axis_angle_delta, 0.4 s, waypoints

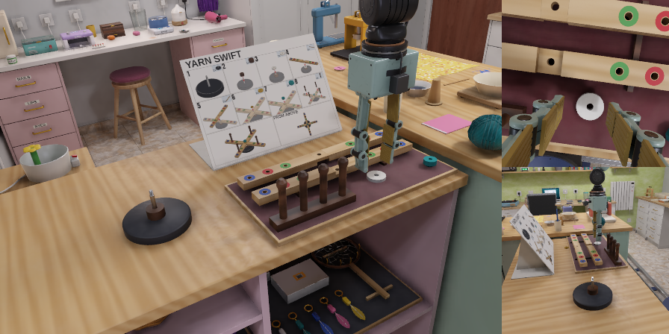R 731 -142 72, 0 2 -100, 0 -100 -2, 62. Camera 69 482 555, 79 -37 -49, -46 -88 -8

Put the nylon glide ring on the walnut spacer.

position: -0.2 -0.6 -1.5; rotation: -0.97 0.19 0.16 1.0
